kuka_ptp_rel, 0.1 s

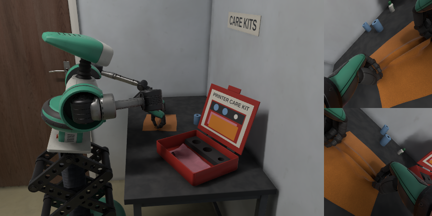R joints 103 -3 -107 93 -126 84 -69, 465 138 15, 0 1 -100, 99 -15 0, 0, tips 20 37 124, 20 52 121, 5 48 117, -11 42 111, -22 45 101. L joints 85 82 -89 113 69 -40 20, 516 317 14, 1 0 -100, -95 32 -1, 0, tips 18 -43 123, 21 -55 122, 5 -44 115, -11 -42 111, -22 -45 102. Torso joints 177. Base. Camera 111 -1280 716, 24 90 -37, 97 -26 0

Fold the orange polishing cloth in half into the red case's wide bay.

R: PTP_REL {A1 -0.08, A2 0.20, A3 0.40, A4 0.22, A5 -0.10, A6 0.36, A7 -0.19}
L: PTP_REL {A1 0.21, A2 0.17, A3 0.19, A4 0.16, A5 0.31, A6 -0.33, A7 -0.19}
L: GRIP(0.1)
